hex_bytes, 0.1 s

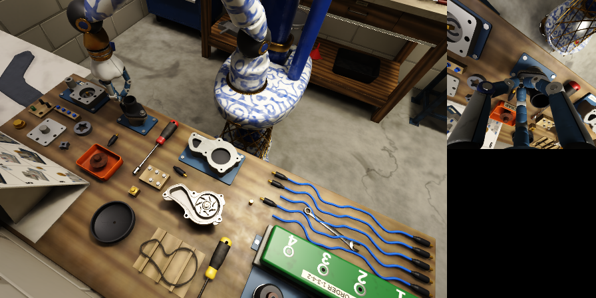R -310 566 568, 0 100 1, 92 0 -40, 8, tips 0 -13 146, 10 6 146, -10 6 145. Base. Camera 671, 5 84 55, 100 -5 0

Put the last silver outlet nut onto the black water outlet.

7FE80480D7FD8037F1FFF800800800800800800800800800800800800
